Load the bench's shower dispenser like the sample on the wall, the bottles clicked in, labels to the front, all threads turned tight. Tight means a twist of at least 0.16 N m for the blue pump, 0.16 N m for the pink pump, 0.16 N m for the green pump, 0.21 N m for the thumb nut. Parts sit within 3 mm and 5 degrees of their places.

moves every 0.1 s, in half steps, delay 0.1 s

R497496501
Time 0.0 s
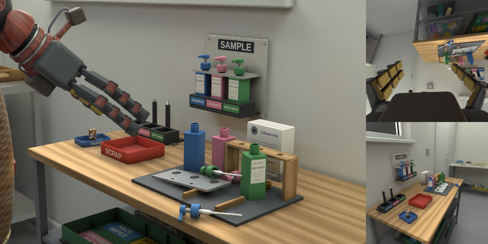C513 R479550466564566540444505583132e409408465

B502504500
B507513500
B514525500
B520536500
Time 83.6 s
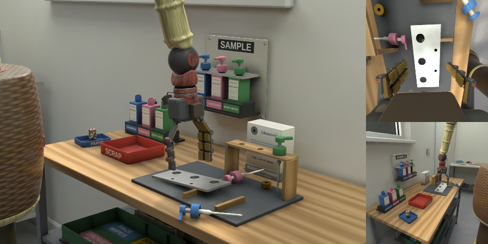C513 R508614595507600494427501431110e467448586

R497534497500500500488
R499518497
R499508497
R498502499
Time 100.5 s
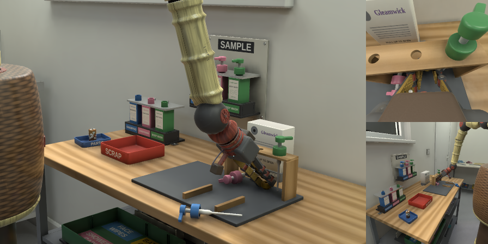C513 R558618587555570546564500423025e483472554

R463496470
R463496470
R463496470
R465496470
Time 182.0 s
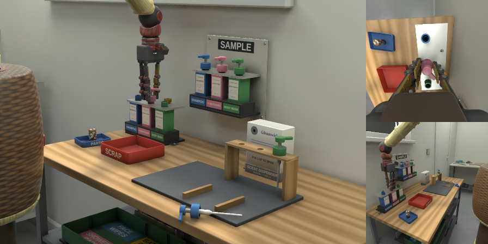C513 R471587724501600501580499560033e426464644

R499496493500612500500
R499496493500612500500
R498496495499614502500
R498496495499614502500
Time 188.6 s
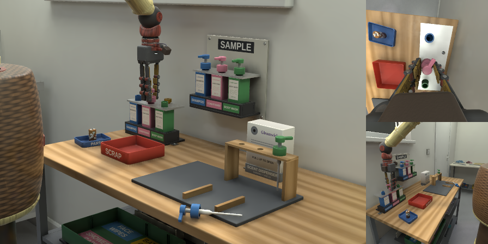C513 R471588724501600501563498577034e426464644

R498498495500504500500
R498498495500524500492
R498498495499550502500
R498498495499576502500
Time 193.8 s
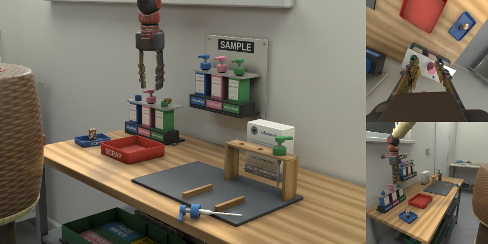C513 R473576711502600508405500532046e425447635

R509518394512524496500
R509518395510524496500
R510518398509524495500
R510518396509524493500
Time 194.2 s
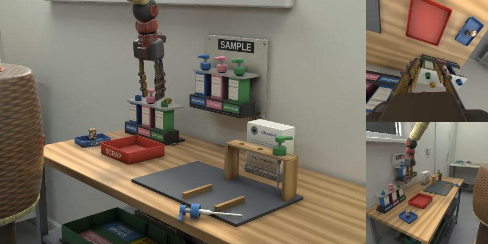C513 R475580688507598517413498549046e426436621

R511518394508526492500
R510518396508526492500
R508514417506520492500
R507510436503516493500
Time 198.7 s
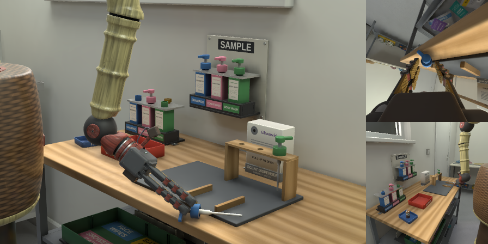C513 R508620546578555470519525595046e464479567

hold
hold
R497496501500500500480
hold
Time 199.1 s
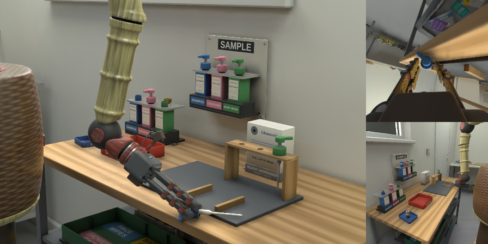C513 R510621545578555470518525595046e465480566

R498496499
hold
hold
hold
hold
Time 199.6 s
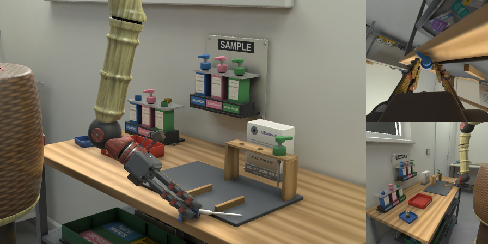C513 R510621545578555470518525595034e465480566

hold
hold
hold
R498494499
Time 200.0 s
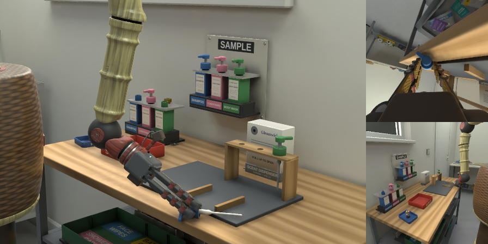C513 R510621545578555470518525595033e465480566

R498476499
R497458501
R497450501
R498456499
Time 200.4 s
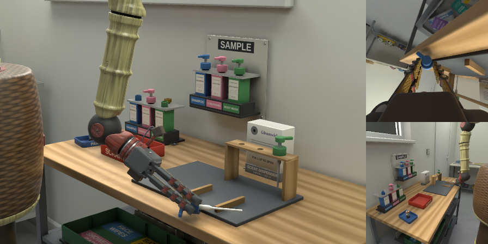C513 R510617545578555471518525595033e464476566

R500472500
hold
hold
hold
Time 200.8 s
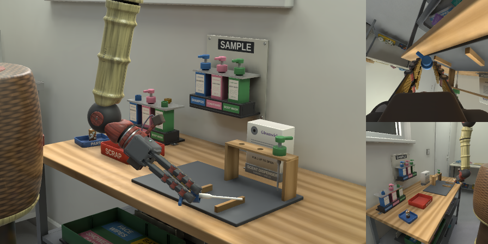C513 R510611545578555470518525595033e462470566

hold
Re492504499
hold
hold
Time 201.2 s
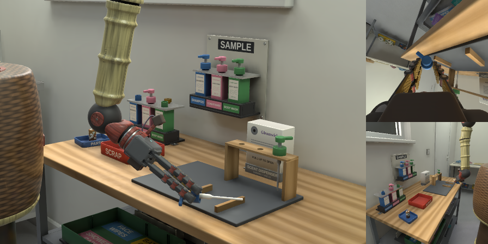C513 R510611545578555471518525595033e462470566

hold
R496496505500498500500
R491490522500490504500
R485484546502480510500
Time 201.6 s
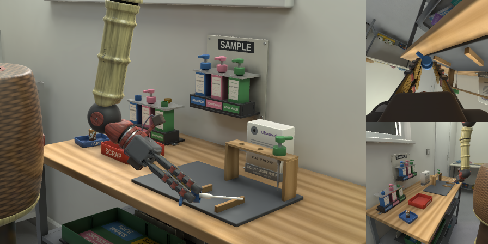C513 R510611546578555472517525595033e462470566

R478476573502470516500
R473470593501462520500
R471468601499458523500
R473470603498456525500
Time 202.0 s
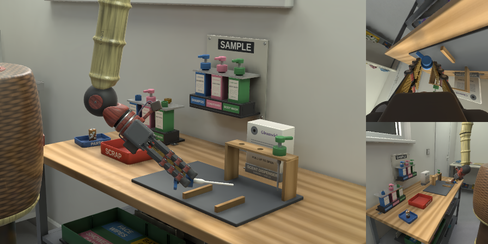C513 R504606565574567492487526596033e456456571

R473468603496454524500
R471468603495454524500
R469468602493456523500
R469468602491456522500
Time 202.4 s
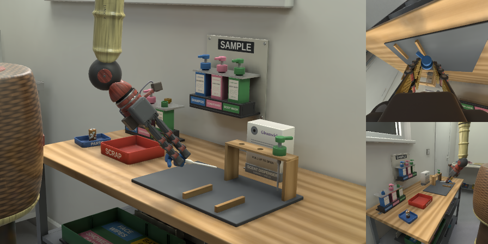C513 R498600588561579510453525584033e449441578

R469468602491454522500
R470468600489454521500
R470468600485456520500
R471468601485456520500
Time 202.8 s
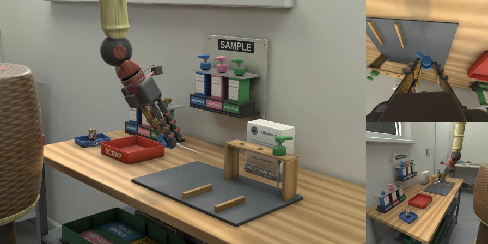C513 R491593610543588519425524562033e441431586

R471466601484456517500
R471466601483456515500
R470466600481456514500
R470468600480456511500
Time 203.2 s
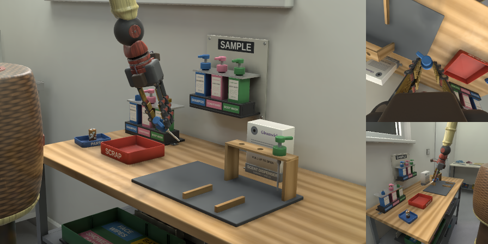C513 R486588629528594518409521535033e436426594

R469466602479456509500
R467464601478456506500
R468468599478456506500
R473468597479456504500
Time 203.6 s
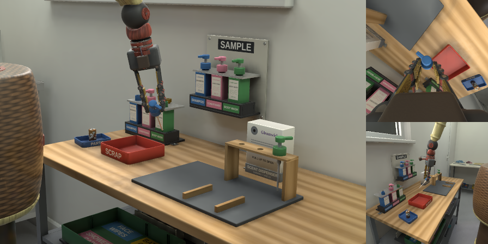C513 R479581650518598509402518500033e428424604

R474468595478458502500
R472466594478458502500
R472466594478458500500
R472466594478458495500
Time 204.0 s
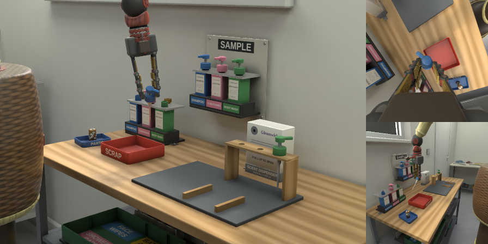C513 R473574672516599496407514466033e422426617

R472468594479456493500
R474468595480456492500
R476468596480458490500
R476468596481458488500
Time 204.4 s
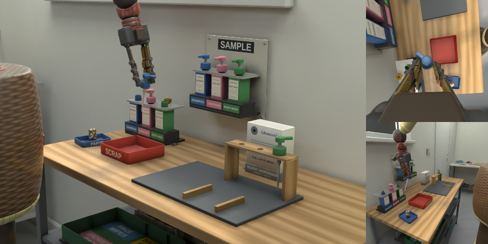C513 R467568694524596486424510436033e415432630

R474468595481458488500
R474468595484458487500
R476466596485456483500
R476466594486456481500
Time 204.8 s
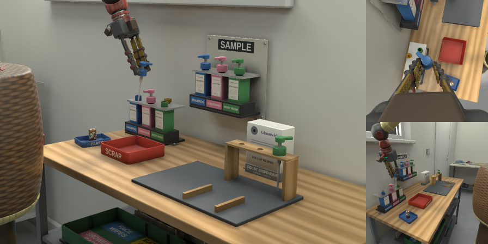C513 R461561718541590483452505412033e405442645

R474470593488458482500
R477478588490460483500
R483498562493470486500
R491516533498484490500
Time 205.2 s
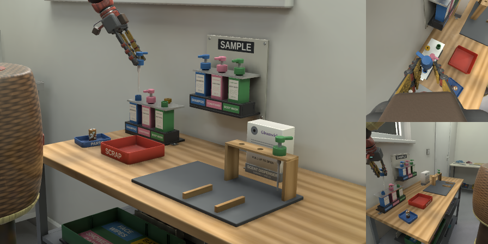C513 R456557736554583488477501403033e398450652

R498514510
R501502498501498498500
Re499534497
Re498536499
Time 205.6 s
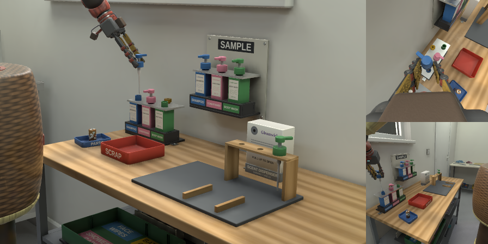C513 R456559739557581490482500402033e396454654

R497496497502500501500
hold
hold
hold
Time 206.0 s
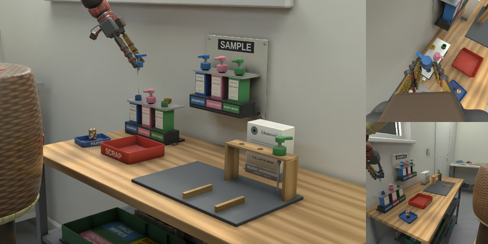C513 R456560739557581490482501402033e396454654

hold
R499494493
R499492491
hold
Re500538504
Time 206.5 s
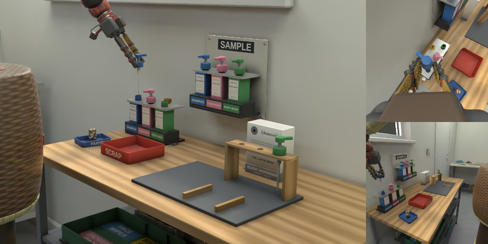C513 R456559739557581490482501402033e396454653

hold
hold
R497512497500502500500
R494532493500504500500
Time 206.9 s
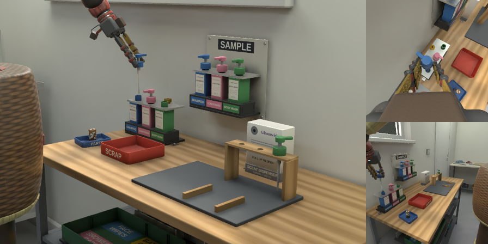C513 R456560739557582490481501402033e396455654

R496550494
R497560497
R498558495
R498552495
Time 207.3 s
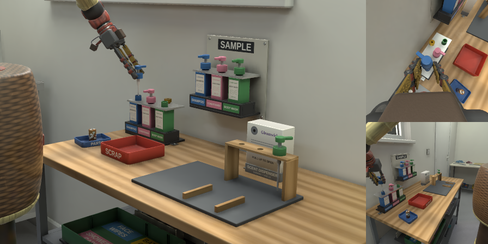C513 R455573738557581488480500402033e397464656

R500540496
R500534496
R500530496
R498526495
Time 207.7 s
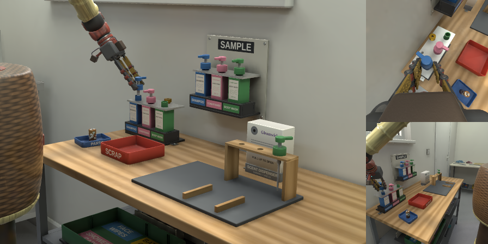C513 R455581738557582489480501402033e397468658

R498512495
Re501536503
R499494497
hold
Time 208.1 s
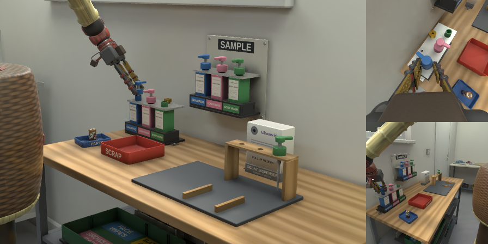C513 R455584738557582489480501402033e397472658

hold
hold
R499500497
R499502497
R500506496
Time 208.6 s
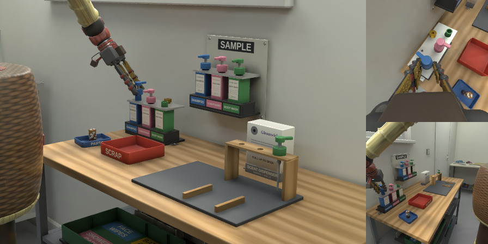C513 R455585739557582489480501402033e397473658

R500506496
R500506496
R499500497
hold
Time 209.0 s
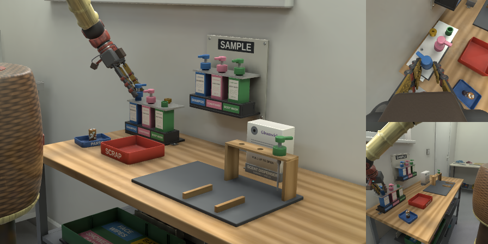C513 R455587739557581489480501402033e397474658

hold
R500494496500500500512
hold
hold
hold
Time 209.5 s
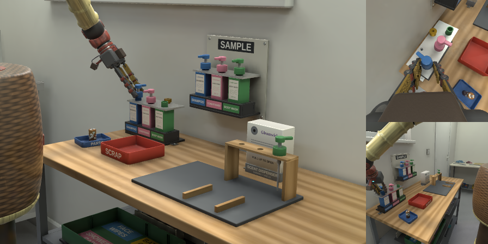C513 R455587739557581489480501402036e397474658

hold
hold
hold
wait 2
R486476498500498500500
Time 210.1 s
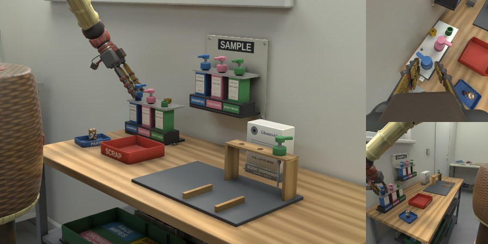C513 R455587739557582489480501402045e397474658

R473458502497494501500
R472452504486476507500
R479462498474456515500
R494474498466446519500
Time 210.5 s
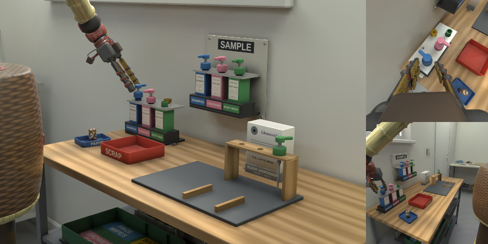C513 R451581739556582490488496401045e395469658

R503486497465442518500
R506492496465440518500
R504490495466438519500
R504488495466438519500
